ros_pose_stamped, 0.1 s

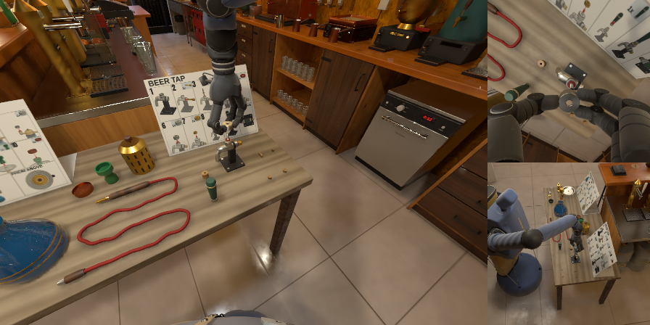R 656 73 181, -1 0 -100, 87 -49 -1, 23, tips 0 -25 158, 15 22 161, -15 19 160. Head 2 45. Camera 138 1 538, 71 3 -71, 4 -100 0
pose: {position: {x: 0.6563, y: 0.0733, z: 0.1814}, orientation: {x: -0.863, y: -0.505, z: 0.005, w: 0.001}}
gripper: {position: 0.0228}
thumb: {thumb_x: 0.0000, thumb_y: -0.0251, thumb_z: 0.1582}
index: {index_x: 0.0152, index_y: 0.0215, index_z: 0.1606}
middle: {middle_x: -0.0152, middle_y: 0.0190, middle_z: 0.1602}
head: {pan: 0.038, tilt: 0.781}

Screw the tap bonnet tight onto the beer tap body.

pose: {position: {x: 0.6653, y: 0.0776, z: 0.1812}, orientation: {x: -0.861, y: -0.509, z: 0.000, w: 0.000}}
gripper: {position: 0.0081}
thumb: {thumb_x: 0.0000, thumb_y: -0.0192, thumb_z: 0.1558}
index: {index_x: 0.0152, index_y: 0.0136, index_z: 0.1567}
middle: {middle_x: -0.0152, middle_y: 0.0130, middle_z: 0.1577}
